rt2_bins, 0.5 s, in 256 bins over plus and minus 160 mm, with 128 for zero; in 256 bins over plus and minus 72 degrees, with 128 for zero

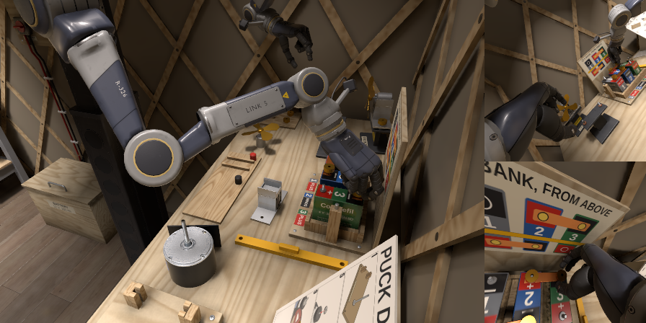R 589 -65 139, 8 17 -98, 89 -46 0, 28, tips 15 25 124, 24 68 125, 6 69 125, -9 40 66, -21 39 60. L 364 346 260, 48 -21 -85, -78 35 -52, 31, tips 15 -15 125, 15 -78 125, 6 -43 74, -10 -41 66, -22 -39 59. Base. Camera 579 -625 574, -34 75 -57, 92 38 -5

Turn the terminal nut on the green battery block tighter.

0 127 128 123 128 128 128 195 128 131 128 128 124 128 127 125 128 128 128 128 128 128 128 128 128 128 128 128 128 174 128 128 128 128 128 128 128 128 128 128 128 128 128 128 128 128 128 128
